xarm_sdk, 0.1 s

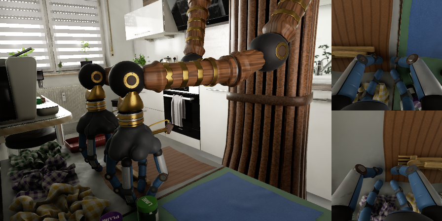R 671 -234 780, 0 0 -100, 82 58 0, 40, tips 0 -30 179, 30 0 179, -1 29 179, -30 0 179. L 712 -4 780, 0 0 -100, -58 81 0, 39, tips 0 30 179, 30 0 179, 0 -29 179, -29 0 179. Base. Camera 1019 409 1100, -70 -68 -22, -69 72 -5
right.set_servo_cartesian([670.8, -234.3, 780.5, -180.0, 0.2, 125.2])
right.set_gripper_position(172)
right.move_thumb(0.0, -29.8, 178.9)
right.move_index(29.8, -0.1, 178.9)
right.move_middle(-0.6, 29.3, 178.8)
right.move_ring(-29.6, 0.2, 179.0)
left.set_servo_cartesian([712.1, -3.5, 780.2, 179.8, 0.1, -144.5])
left.set_gripper_position(171)
left.move_thumb(0.0, 29.7, 179.3)
left.move_index(29.7, 0.0, 178.9)
left.move_middle(0.0, -29.2, 178.8)
left.move_ring(-29.2, 0.0, 178.8)
base.move(0.0, 0.0, 0.0)

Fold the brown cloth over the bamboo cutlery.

right.set_servo_cartesian([670.4, -234.9, 778.4, -180.0, 0.2, 125.2])
right.set_gripper_position(173)
right.move_thumb(0.0, -29.7, 178.7)
right.move_index(29.7, 0.0, 178.7)
right.move_middle(-0.4, 29.5, 178.8)
right.move_ring(-29.2, 0.2, 178.8)
left.set_servo_cartesian([712.1, -3.4, 778.1, 179.8, 0.1, -144.5])
left.set_gripper_position(170)
left.move_index(29.4, 0.0, 179.1)
left.move_middle(0.0, -29.5, 178.9)
left.move_ring(-29.6, 0.0, 179.0)
